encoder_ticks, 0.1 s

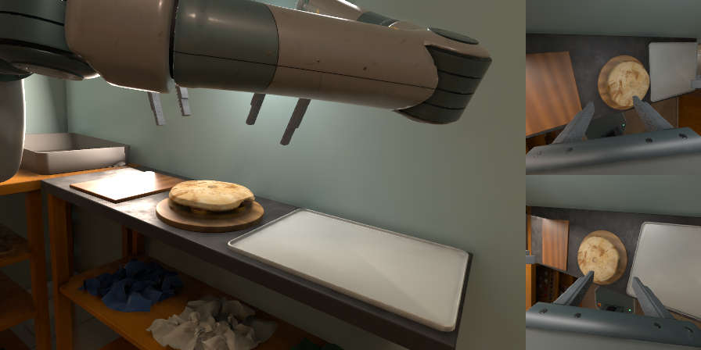R joints 80 63 -58 112 -76 95 -118, 544 -315 240, 8 34 -94, -20 -92 -35, 90. L joints 109 22 -101 91 -61 70 53, 606 -18 241, -7 -34 -94, -20 -92 34, 90. Torso joints 658. Base. Camera -198 -564 307, 92 32 -22, 34 -94 8
2958,2766,1386,3318,1181,3127,711,90,3283,2296,904,3087,1351,2842,2648,90,658,0,0,2048

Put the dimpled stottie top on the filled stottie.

2959,2765,1387,3316,1183,3130,711,90,3284,2295,904,3086,1352,2844,2649,90,658,0,0,2048
